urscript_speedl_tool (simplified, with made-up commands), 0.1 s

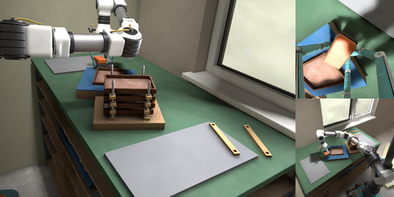R -193 431 1231, 2 99 -16, 84 7 54, 35, tips 0 -43 198, 5 13 194, -4 13 194. Base. Camera 1290, 4 44 90, 100 -8 0

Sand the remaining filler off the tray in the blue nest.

speedl(in_tool([0.096, -0.032, -0.028, 0.00, 0.00, 0.00]), a=5)
rq_move(226)
set_thumb([0.000, 0.000, 0.000])
set_index([0.000, 0.000, 0.000])
set_middle([0.000, 0.000, 0.000])
set_base([0.000, 0.000, 0.00])
